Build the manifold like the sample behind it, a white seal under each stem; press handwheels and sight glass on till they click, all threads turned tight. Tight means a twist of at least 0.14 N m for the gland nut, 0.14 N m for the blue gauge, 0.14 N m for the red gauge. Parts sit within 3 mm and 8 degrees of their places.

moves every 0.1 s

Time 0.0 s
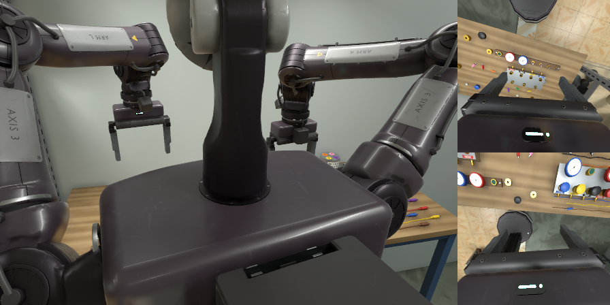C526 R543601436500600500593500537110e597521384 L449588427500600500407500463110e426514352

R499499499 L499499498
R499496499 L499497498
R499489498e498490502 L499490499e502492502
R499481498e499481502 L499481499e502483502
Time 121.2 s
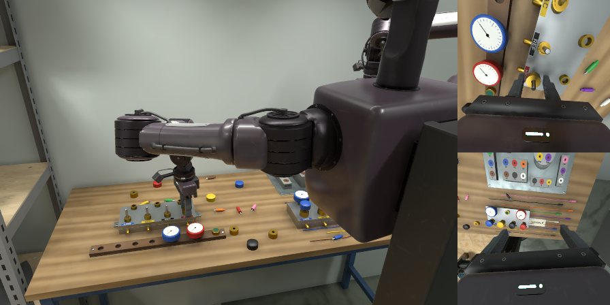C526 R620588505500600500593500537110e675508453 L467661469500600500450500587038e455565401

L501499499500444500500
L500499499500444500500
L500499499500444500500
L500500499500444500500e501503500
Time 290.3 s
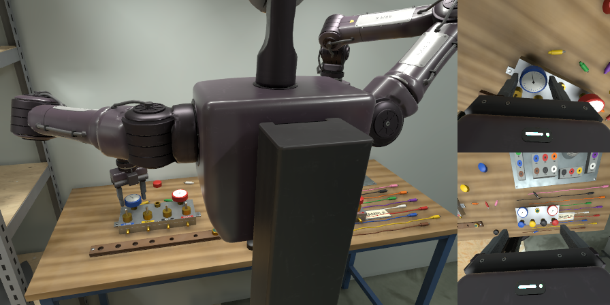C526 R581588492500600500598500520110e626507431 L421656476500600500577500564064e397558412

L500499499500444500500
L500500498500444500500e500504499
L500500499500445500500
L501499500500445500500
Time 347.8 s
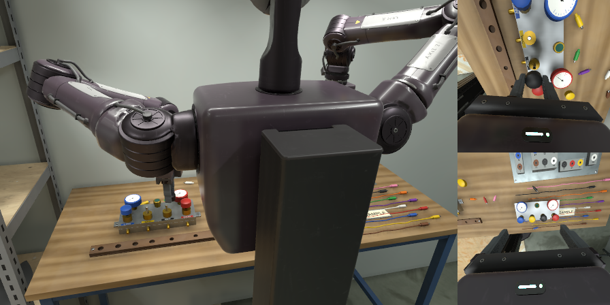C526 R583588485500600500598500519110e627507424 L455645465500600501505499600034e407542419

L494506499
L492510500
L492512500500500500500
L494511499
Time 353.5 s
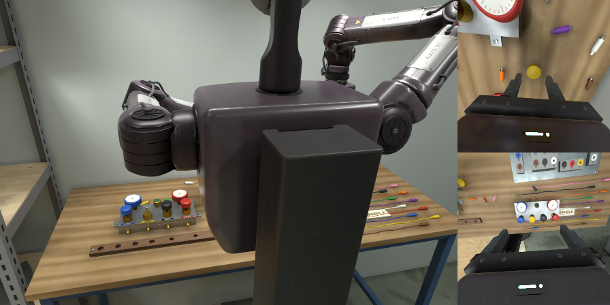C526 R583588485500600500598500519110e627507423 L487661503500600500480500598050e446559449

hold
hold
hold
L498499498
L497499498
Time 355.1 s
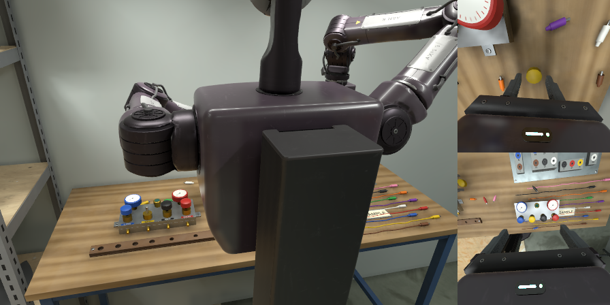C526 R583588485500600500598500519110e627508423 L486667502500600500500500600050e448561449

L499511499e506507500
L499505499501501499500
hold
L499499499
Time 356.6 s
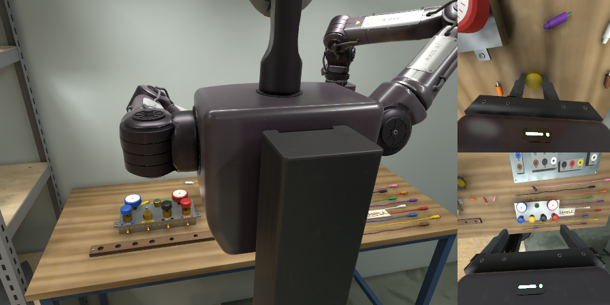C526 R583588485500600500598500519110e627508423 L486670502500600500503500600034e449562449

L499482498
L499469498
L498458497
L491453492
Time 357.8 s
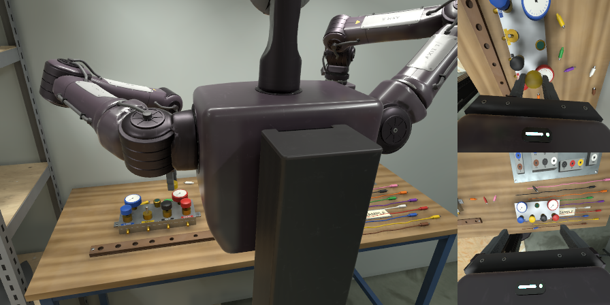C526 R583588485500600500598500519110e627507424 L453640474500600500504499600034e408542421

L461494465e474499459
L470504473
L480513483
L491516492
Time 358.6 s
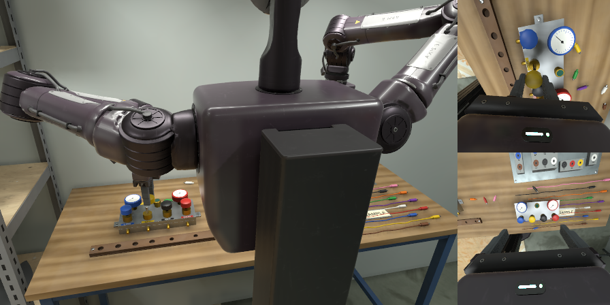C526 R583588485500600500598500519110e627507424 L438645462500600500505500600034e399545406

hold
hold
hold
L502499500
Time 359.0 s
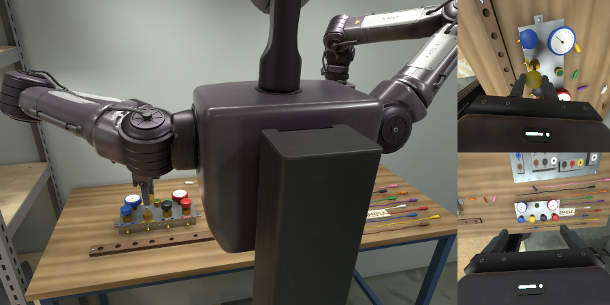C526 R582588485500600500598500519110e627507424 L438645462500600500505500600034e399545406

L502499500
L501500500
hold
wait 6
L500499498
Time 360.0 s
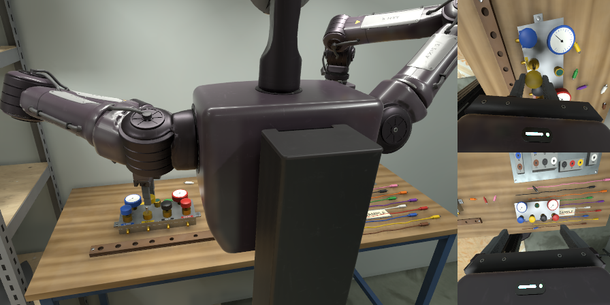C526 R583588485500600500598500519110e627507424 L439645462500600500505500600034e399545407

hold
hold
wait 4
L498502499500501500500
L496505499
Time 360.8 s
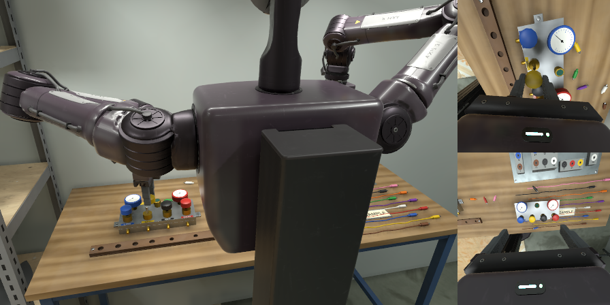C526 R583588485500600500598500519110e627507424 L439646462500600500506500600034e399545407

L493510500
L492513500
L495511499
L499506499
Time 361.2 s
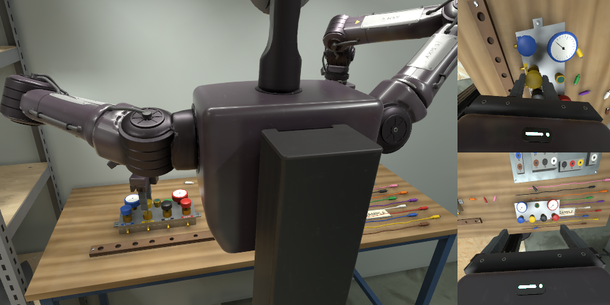C526 R582588485500600500598500519110e627507424 L436650462501600500506500600034e399547407

L500502498
hold
hold
hold
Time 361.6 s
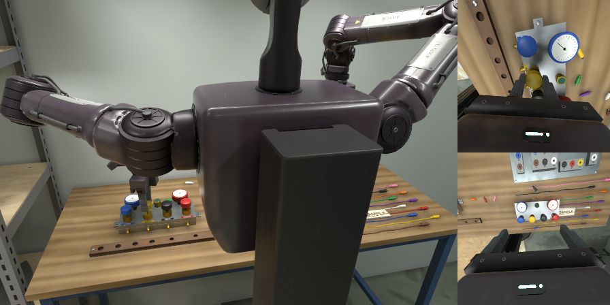C526 R583588485500600500598500519110e627507424 L436651462500600500506500600034e399548407

L500504500
L500508499
L500510499e501507504
L501511499e501511504
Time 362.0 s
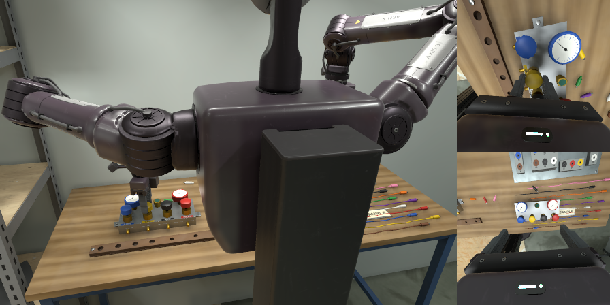C526 R583588485500600500598500519110e627507424 L436653462500600500506500600034e399549408

L500515499e501513504
L500518499e500512503
hold
hold
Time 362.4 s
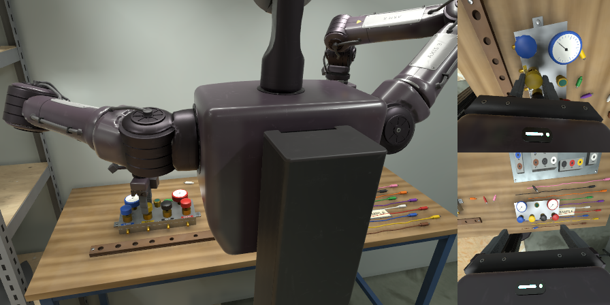C526 R583588484500600500598500519110e626507424 L436654462500600501506499600035e399551408

L500516498
hold
L500514498
L500510498
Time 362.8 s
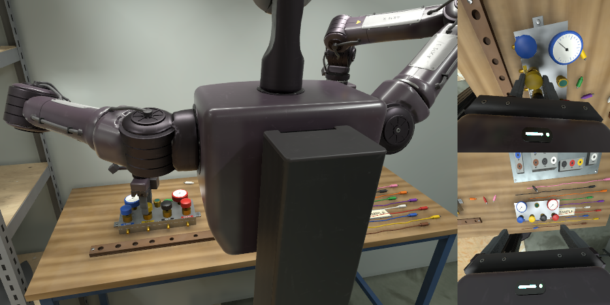C526 R583588485500600500598500519110e626507424 L436654462500600500506500600034e399552408

L500504498
L500500499
L500496499500500500500
L500495499
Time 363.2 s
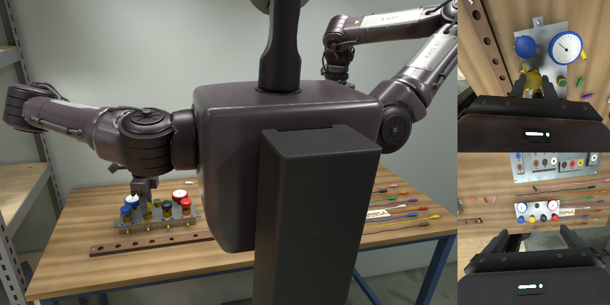C526 R582588485500600500598500519110e627507424 L436654462500600500506500600034e399552407

hold
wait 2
L501498499
L501499499500500500512
L500500499
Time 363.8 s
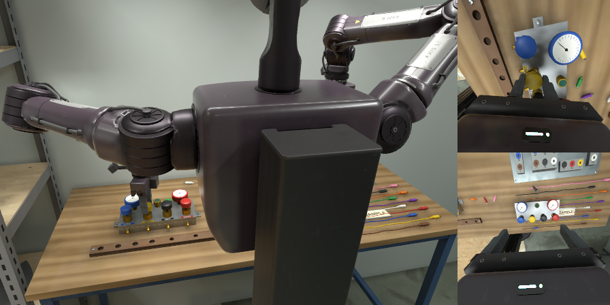C526 R582588485500600500598500519110e627507424 L436654462500600500506500600034e398552407

hold
hold
hold
hold
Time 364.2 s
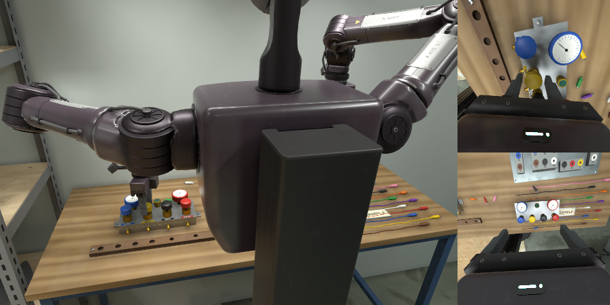C526 R582588485500600500598500519110e627507424 L436654462500600500506500600046e398552407

L501494499
L501486498500500500524
L500474498
L500465498
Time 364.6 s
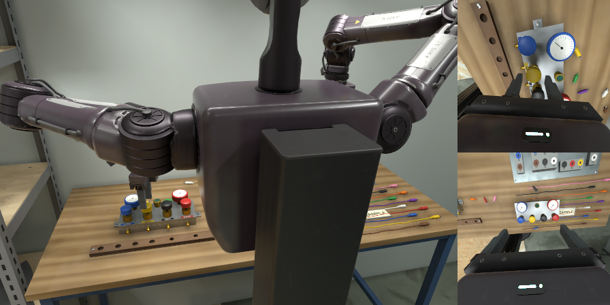C526 R582588485500600500598500519110e627507424 L436646462500600500506500600046e398550405

L503459494
L506457490e500480491
L510460482e501477489
L514465476e501478487
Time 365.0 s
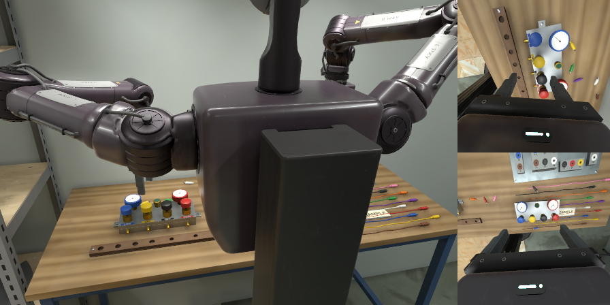C526 R582588485500600500598500519110e627507424 L439628457500600501506499600070e397542399

L514473475e500486488
L512481478e501489491
L508488485e502490495
L504493491e502493498
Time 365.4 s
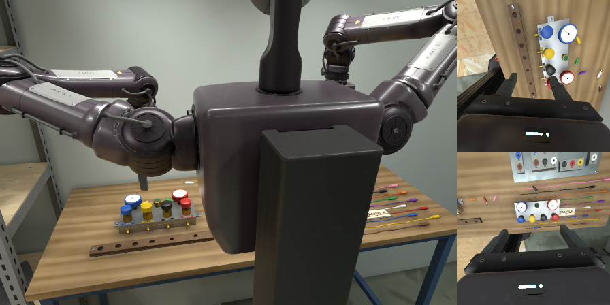C526 R583588485500600500598500519110e627507424 L444620449500600501506499600070e397537394

L502497495
hold
hold
hold
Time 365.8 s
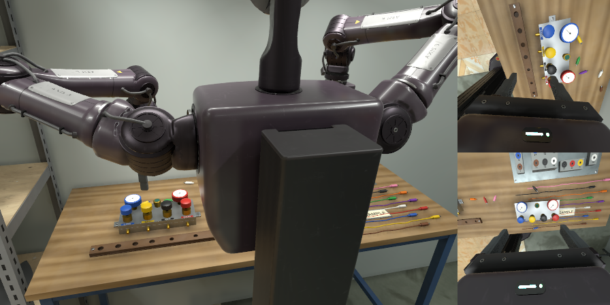C526 R582588485500600500598500519110e627507424 L444620448500600500506500600070e397536393

hold
hold
hold
hold
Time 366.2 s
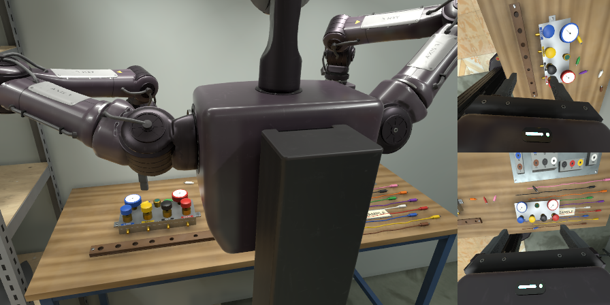C526 R583588485500600500598500519110e627507424 L444620448500600500506500600070e397536393

done
